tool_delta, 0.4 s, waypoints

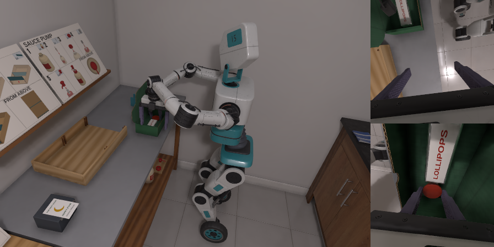R -130 942 1442, 8 93 37, -98 0 22, 55. L -110 780 1115, 0 100 0, 97 0 -22, 128. Base. Camera 972, 5 56 83, 100 -8 0

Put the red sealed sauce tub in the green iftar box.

R500500501500500500512 B500500500
